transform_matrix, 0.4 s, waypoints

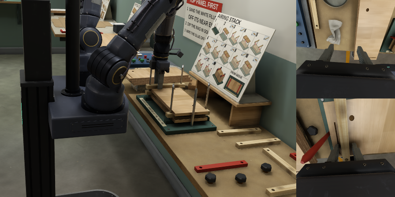R 361 69 89, 0 0 -100, 0 -100 0, 36. L 400 394 226, 1 -1 -100, 0 -100 1, 66. Base. Camera -218 -1339 606, 33 87 -36, 94 -33 8
right matrix: 1.000 -0.005 -0.003 0.361 -0.005 -1.000 -0.001 0.069 -0.003 0.001 -1.000 0.089; gripper: 0.036
left matrix: 1.000 -0.005 0.006 0.400 -0.005 -1.000 -0.006 0.394 0.006 0.006 -1.000 0.226; gripper: 0.066
base: 0.000 0.000 0.000

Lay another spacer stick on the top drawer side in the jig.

right matrix: 1.000 -0.004 -0.003 0.370 -0.004 -1.000 -0.001 0.055 -0.003 0.001 -1.000 0.209
